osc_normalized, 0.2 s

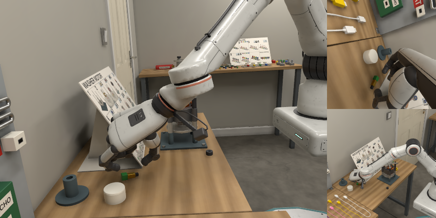R 707 256 843, 16 -48 -86, 94 33 -1, 34, tips 22 28 162, 22 105 163, 9 62 105, -14 57 94, -30 55 85. Base. Camera 599 871 1165, 2 -96 -27, -100 0 -6

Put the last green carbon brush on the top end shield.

[0.017, 0.012, -0.027, -0.005, -0.002, 0.060, 0.50, 0.000, 0.000, 0.000, 0.000, 0.000, 0.000, 0.000, 0.000, 0.000, 0.000, 0.000, 0.000, 0.000, 0.000, 0.000, 0.000, 0.000, 0.000]
